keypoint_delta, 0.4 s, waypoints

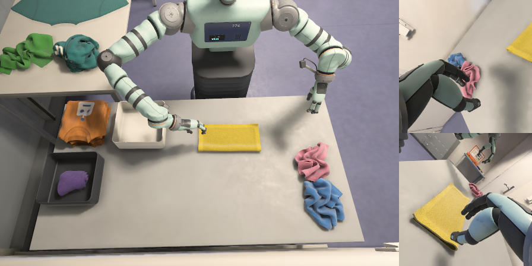R -41 944 450, 26 96 -1, 96 -26 -3, 39, tips 12 14 104, 18 65 105, 3 65 105. L 408 835 510, 0 100 8, 7 -8 99, 39, tips 13 -14 104, 18 -65 105, 3 -65 105. Base. Camera 1797, -3 91 42, 100 3 0

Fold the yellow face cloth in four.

R531571501460499501472514505t500498500i500502500m500502500 L500501498500500497500499506t500500500i500499500m500500500 B500500500
